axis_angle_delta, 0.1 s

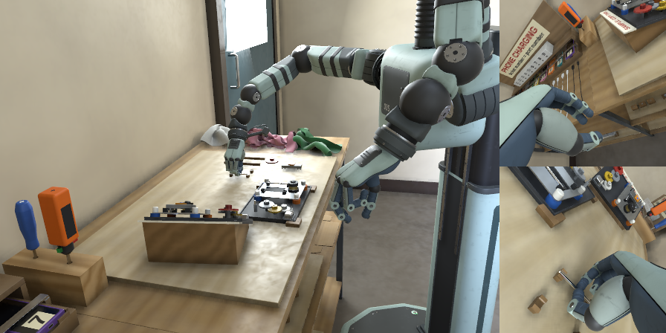R 508 -284 17, 0 0 -100, 42 91 0, 0, tips 15 32 90, 16 43 91, 5 36 60, -8 34 53. L 367 399 201, -1 -1 -100, -100 0 1, 20, tips 12 -23 104, 20 -56 106, 5 -55 105, -8 -34 55. Base. Camera 595 1012 527, -9 -93 -35, -99 12 -6

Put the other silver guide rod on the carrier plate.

right position: 0.0 -0.1 0.8; gripper: 0.1; thumb: 0.1 0.3 -0.1; index: 0.1 -0.3 -0.2; middle: 0.0 0.0 -0.3; ring: 0.0 0.0 -0.2
left position: 0.0 0.0 0.0; gripper: 2.0; thumb: 0.0 0.1 0.0; index: 0.0 0.0 0.0; middle: 0.0 0.0 0.0; ring: 0.0 0.0 0.0
base: 0.0 0.0 0.0
